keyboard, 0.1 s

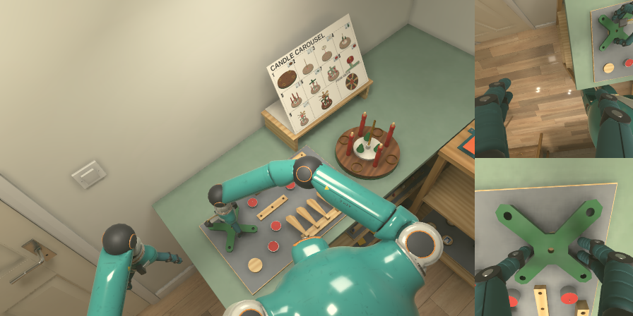R -199 1246 556, 1 100 0, -61 1 79, 73, tips 0 -46 146, 12 44 147, -12 45 146. L -373 972 312, -1 100 0, 92 1 38, 126, tips 0 75 145, 12 -74 147, -12 -74 147. Base. Camera 1286, -12 82 56, 99 14 0

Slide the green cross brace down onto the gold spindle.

R> f1
